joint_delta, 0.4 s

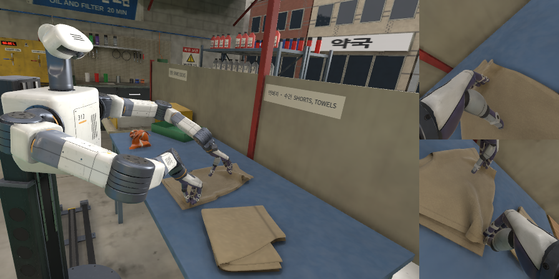R joints 82 20 -103 105 -137 59 -110, 511 48 35, 0 -1 -100, 86 51 -1, 0, tips 14 38 125, 21 51 126, 2 49 126, -13 47 122, -27 49 110. L joints 78 50 -93 92 -136 65 -98, 645 293 48, 2 -5 -100, -91 -42 0, 96, tips 15 11 123, 21 -102 125, 4 -104 125, -13 -104 121, -28 -101 104. Torso joints 661. Base. Camera 564 -831 580, 1 95 -30, 100 2 8

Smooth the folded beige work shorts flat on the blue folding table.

R495471503499492523522501t506541478i496476488m502488493r500500500l500500500 L497535500521501489490500t500500500i500498500m500500500r500500500l500499499 B510482500
